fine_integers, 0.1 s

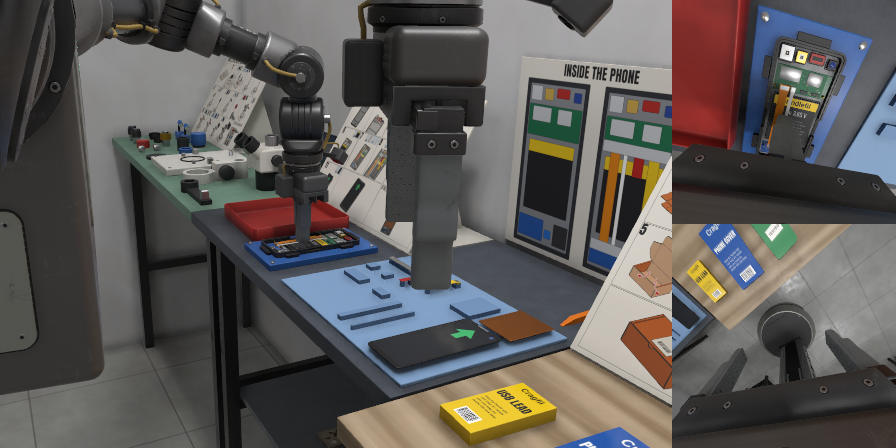R 317 -163 1061, 0 0 -100, -31 -95 0, 110. L 475 562 810, 0 1 -100, 13 -99 -1, 0. Base. Camera 135 -508 1188, 34 89 -30, 94 -35 1
31657,-16258,106088,31006,-4967,-24,11000,47477,56184,80986,-31257,-2013,-62,0,0,0,0

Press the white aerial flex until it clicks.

31838,-16084,106128,30993,-4965,-43,11000,48090,54944,81856,-31323,-2014,21,0,9,0,-3
